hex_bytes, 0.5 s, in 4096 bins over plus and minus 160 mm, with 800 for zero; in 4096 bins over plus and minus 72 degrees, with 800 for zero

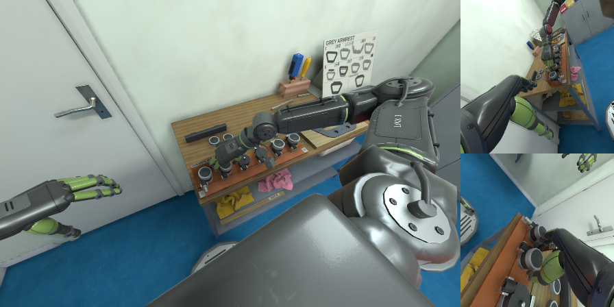R -16 488 325, -10 97 23, -94 -2 -35, 54, tips 14 12 124, 24 81 125, 6 82 125, -10 42 60, -21 40 55. L -304 353 111, 20 95 23, -61 31 -73, 96, tips 15 12 123, 21 -106 124, 4 -106 125, -13 -107 122, -28 -104 102. Base. Head -30 52. Camera 550, 0 79 61, 100 0 0

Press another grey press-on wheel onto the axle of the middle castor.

67E8015C57EF8507796D18037E87FC8008288007FF8287FF80180B8068007F48278048017FE800800800000800800800800800800800800800800800800800800800800800800800800
